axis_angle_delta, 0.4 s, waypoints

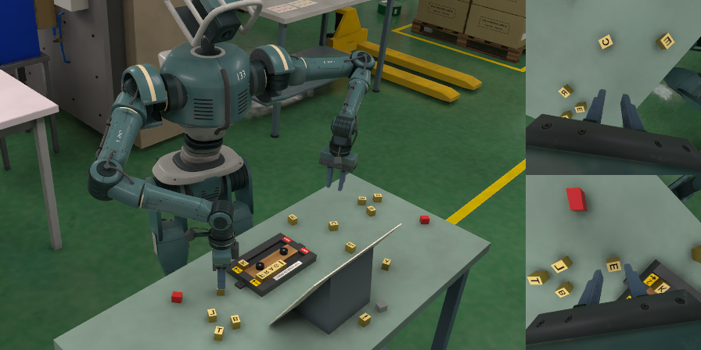R 465 -174 52, 0 2 -100, -89 45 1, 39. L 289 329 109, 0 -1 -100, -82 -57 1, 28. Base. Camera 1587 -788 1163, -72 46 -52, 51 86 6

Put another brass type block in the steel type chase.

right position: -0.1 0.0 -2.6; rotation: -0.03 0.10 -0.99 1.0; gripper: 1.7
left position: 0.0 0.0 0.0; rotation: 0.52 0.44 -0.73 0.5
base: 0.1 0.1 0.0
